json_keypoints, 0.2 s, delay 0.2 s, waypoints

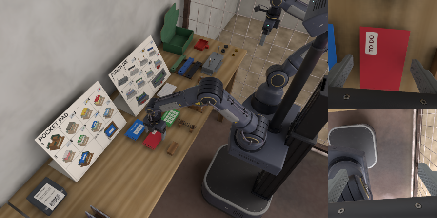R 201 -325 353, 0 0 -100, 0 -100 0, 110. L 507 353 47, 0 0 -100, -100 1 0, 90. Base. Camera 76 1013 1196, 32 -56 -77, -87 -50 0
{"right": {"points": [201.0, -325.0, 473.2, 200.8, -260.0, 353.2, 200.8, -390.0, 353.2]}, "left": {"points": [507.7, 353.2, 166.8, 452.2, 353.4, 47.1, 561.9, 352.8, 46.6]}, "base": [0.0, 0.0, 0.000]}

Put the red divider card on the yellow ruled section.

{"right": {"points": [200.9, -325.2, 473.1, 200.7, -260.2, 353.1, 200.7, -390.2, 353.1]}, "left": {"points": [506.7, 353.0, 151.6, 452.0, 353.6, 31.6, 561.7, 352.8, 31.7]}, "base": [-0.5, 0.4, 0.000]}
